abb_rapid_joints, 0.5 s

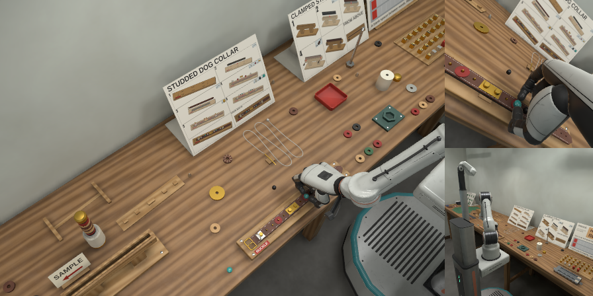R joints -65 28 110 -76 49 103, 426 477 27, 7 1 -100, 100 -3 7, 7, tips 24 46 153, 26 84 156, 9 64 89, -14 61 80, -31 59 73. Torso joints 512. Base. Camera 146 1127 1361, 40 -36 -85, -67 -74 0
MoveAbsJ [-64.8,27.8,110.1,-75.9,49.3,102.5], vmax, fine, tool0;
g_MoveTo 6.7;
Set_thumb [24.4,46.0,153.1];
Set_index [25.5,84.1,155.7];
Set_middle [9.4,63.9,89.5];
Set_ring [-14.0,61.0,79.9];
Set_little [-31.1,58.9,72.7];
Set_torso [512.3];
Set_base [0.0,0.0,0.0];

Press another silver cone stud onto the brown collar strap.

MoveAbsJ [-64.7,25.7,110.1,-74.3,50.3,99.4], vmax, fine, tool0;
g_MoveTo 8.7;
Set_thumb [24.4,45.4,154.0];
Set_index [25.2,87.9,156.8];
Set_middle [9.4,62.9,97.5];
Set_ring [-14.0,55.9,84.9];
Set_little [-30.1,54.9,76.6];
Set_base [-0.1,-0.1,0.0];
